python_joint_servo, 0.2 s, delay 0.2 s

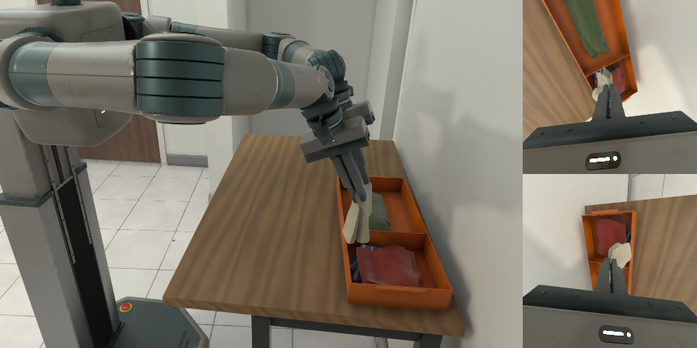R joints 99 31 -108 102 70 -64 -4, 715 -129 196, 43 6 -90, -89 16 -42, 4. L joints 83 14 -84 87 -115 76 152, 728 -55 198, 38 -20 -90, 90 -16 41, 4. Torso joints 769. Base. Camera 615 -899 625, -12 88 -45, 99 14 -1
right.servo_j([1.724, 0.549, -1.882, 1.780, 1.214, -1.123, -0.069])
right.gripper.move(0.004)
left.servo_j([1.448, 0.237, -1.467, 1.510, -2.015, 1.318, 2.656])
left.gripper.move(0.004)
torso.move(0.769)
base.move(0.000, 0.000, 0.000)

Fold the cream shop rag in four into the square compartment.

right.servo_j([1.680, 0.555, -1.876, 1.579, 1.181, -0.977, -0.323])
right.gripper.move(0.001)
left.servo_j([1.442, 0.117, -1.483, 1.273, -2.140, 1.228, 2.673])
left.gripper.move(0.001)
